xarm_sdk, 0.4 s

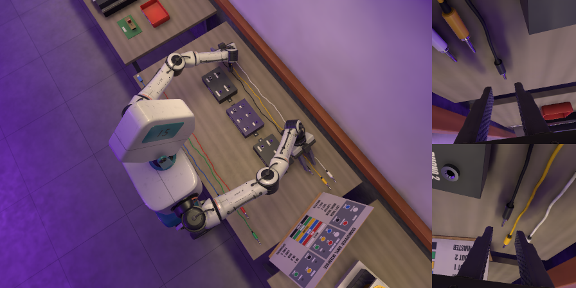R 628 -285 58, 8 -64 -77, 99 13 0, 36. L 611 542 59, 6 74 -67, -100 8 0, 35. Base. Camera 139 -371 1459, 11 29 -95, 84 -53 -6
right.set_servo_cartesian([628.0, -285.5, 58.2, -179.9, 39.8, 97.5])
right.set_gripper_position(240)
left.set_servo_cartesian([610.8, 541.8, 58.6, 179.9, 48.0, -94.9])
left.set_gripper_position(236)
base.move(0.0, 0.0, 0.0)

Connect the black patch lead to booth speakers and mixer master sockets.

right.set_servo_cartesian([629.2, -283.8, 42.9, -180.6, 39.8, 96.6])
right.set_gripper_position(167)
left.set_servo_cartesian([611.8, 543.6, 43.6, 179.9, 47.9, -94.9])
left.set_gripper_position(169)
